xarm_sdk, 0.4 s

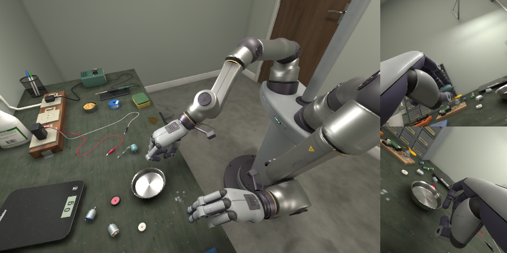R 671 302 42, 34 13 -93, 83 43 36, 0, tips 17 35 113, 25 67 114, 5 36 99, -11 30 88. L 570 506 100, 89 9 -45, -43 -18 -89, 15, tips 17 -36 137, 24 -67 138, 5 -67 137, -11 -28 70. Camera 593 657 524, -5 -73 -68, -100 8 0
right.set_servo_cartesian([670.9, 301.8, 41.9, 159.0, 2.3, 116.3])
right.set_gripper_position(0)
right.move_thumb(17.3, 35.3, 112.8)
right.move_index(24.5, 66.6, 114.1)
right.move_middle(5.5, 36.3, 98.7)
right.move_ring(-10.8, 30.2, 88.1)
left.set_servo_cartesian([570.2, 506.3, 99.7, -116.7, -6.6, -80.6])
left.set_gripper_position(120)
left.move_thumb(16.8, -35.8, 136.7)
left.move_index(23.9, -67.2, 137.5)
left.move_middle(5.5, -67.2, 137.3)
left.move_ring(-11.0, -27.6, 70.2)

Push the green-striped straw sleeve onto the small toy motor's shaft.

right.set_servo_cartesian([664.8, 247.0, 30.2, 171.6, 2.5, 112.9])
right.set_gripper_position(3)
right.move_thumb(17.2, 35.2, 113.3)
right.move_index(24.2, 66.7, 114.0)
right.move_middle(5.5, 36.2, 98.7)
right.move_ring(-10.8, 30.2, 88.3)
left.set_servo_cartesian([570.1, 506.3, 99.8, -116.7, -6.6, -80.6])
left.set_gripper_position(1)
left.move_thumb(18.1, -55.9, 129.7)
left.move_index(22.9, -56.4, 133.7)
left.move_middle(5.5, -57.3, 132.5)
left.move_ring(-10.9, -27.7, 70.9)
